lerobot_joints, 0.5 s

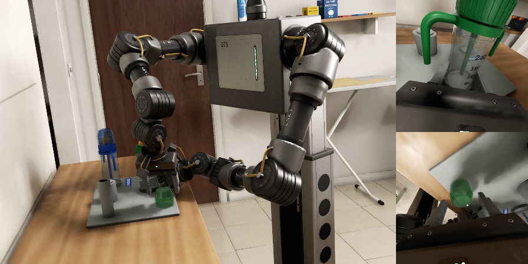R joints 97 -14 -126 82 -69 28 135, 431 -30 60, -25 -27 -93, 73 -68 0, 73. L joints 34 8 -99 101 31 -33 -150, 397 -185 44, 54 -80 -26, -83 -56 0, 57. Torso joints 786. Camera 1026 1060 517, -54 -81 -23, -81 58 -9
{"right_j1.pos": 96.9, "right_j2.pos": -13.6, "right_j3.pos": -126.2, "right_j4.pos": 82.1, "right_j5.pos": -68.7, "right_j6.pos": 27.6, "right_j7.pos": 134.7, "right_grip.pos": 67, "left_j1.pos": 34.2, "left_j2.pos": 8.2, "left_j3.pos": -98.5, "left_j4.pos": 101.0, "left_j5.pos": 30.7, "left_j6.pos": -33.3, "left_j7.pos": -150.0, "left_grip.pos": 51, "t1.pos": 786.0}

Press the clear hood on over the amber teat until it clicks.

{"right_j1.pos": 93.0, "right_j2.pos": -14.7, "right_j3.pos": -128.5, "right_j4.pos": 78.3, "right_j5.pos": -67.7, "right_j6.pos": 26.0, "right_j7.pos": 133.2, "right_grip.pos": 57, "left_j1.pos": 34.2, "left_j2.pos": 8.2, "left_j3.pos": -98.5, "left_j4.pos": 101.0, "left_j5.pos": 30.6, "left_j6.pos": -33.3, "left_j7.pos": -149.9, "left_grip.pos": 47, "t1.pos": 786.0}
